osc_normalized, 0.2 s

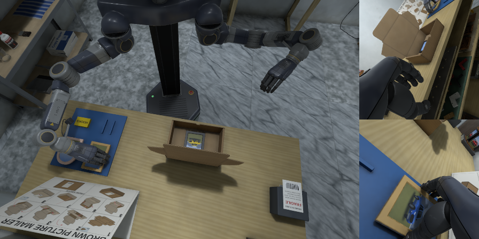R 573 -387 826, 8 -2 -100, 28 96 0, 96, tips 15 -11 124, 21 104 125, 4 101 125, -13 102 122, -27 92 108. L 358 462 961, 28 -14 -95, -45 86 -25, 36, tips 15 -21 124, 21 -72 126, 4 -72 125, -13 -73 121, -27 -75 109. Base. Camera 782 19 1668, -39 2 -92, 10 99 -2

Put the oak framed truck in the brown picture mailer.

[0.005, -0.003, 0.075, 0.000, 0.000, 0.000, -0.74, 0.000, 0.000, 0.000, 0.000, 0.000, 0.000, 0.000, 0.000, 0.000, 0.000, 0.000, 0.000, 0.000, 0.000, 0.000, 0.000, 0.000, 0.000, 0.000, 0.000, 0.000, 0.24, 0.000, 0.000, 0.000, 0.000, 0.000, 0.000, 0.000, 0.000, 0.000, 0.000, 0.000, 0.000, 0.000, 0.000, 0.000, 0.000, 0.000, 0.000]
